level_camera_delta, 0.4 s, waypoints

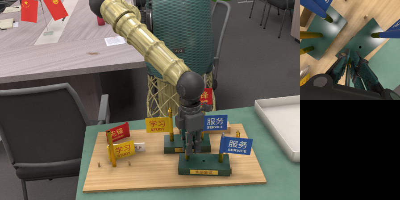R 85 670 870, 0 100 0, 35 0 -94, 13. Base. Camera 765, -4 48 88, 100 8 0

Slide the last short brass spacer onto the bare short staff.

R500511499500500500487
